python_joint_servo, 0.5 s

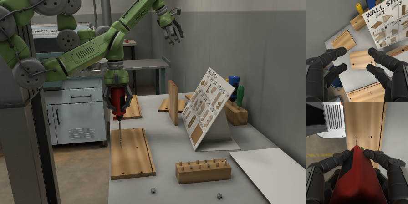R joints -21 -65 76 102 58 -147 79, 280 -128 205, 0 -2 -100, 100 1 0, 20, tips 19 -18 144, 18 19 145, -18 17 145, -18 -17 145. L joints 10 -6 87 52 47 -130 94, 598 290 412, 49 9 -87, -45 -83 -34, 40, tips 18 28 147, 18 -28 147, -18 -27 147, -18 28 147. Torso joints 779. Base. Camera 295 -1155 553, 11 94 -31, 99 -12 -3
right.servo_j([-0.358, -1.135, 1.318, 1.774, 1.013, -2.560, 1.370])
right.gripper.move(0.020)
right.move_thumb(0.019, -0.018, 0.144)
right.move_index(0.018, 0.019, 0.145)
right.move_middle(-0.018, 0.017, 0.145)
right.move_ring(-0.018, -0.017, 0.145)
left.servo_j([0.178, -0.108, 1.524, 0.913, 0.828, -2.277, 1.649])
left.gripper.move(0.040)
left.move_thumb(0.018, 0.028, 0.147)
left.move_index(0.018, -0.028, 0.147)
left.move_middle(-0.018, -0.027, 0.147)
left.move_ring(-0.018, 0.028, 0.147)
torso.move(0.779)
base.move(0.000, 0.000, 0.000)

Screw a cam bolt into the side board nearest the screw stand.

right.servo_j([-0.424, -1.114, 1.302, 1.763, 0.991, -2.533, 1.407])
right.gripper.move(0.005)
right.move_thumb(0.018, 0.016, 0.125)
right.move_index(0.021, -0.030, 0.107)
right.move_middle(-0.015, -0.028, 0.114)
right.move_ring(-0.015, 0.027, 0.114)
left.servo_j([0.178, -0.109, 1.525, 0.914, 0.829, -2.277, 1.649])
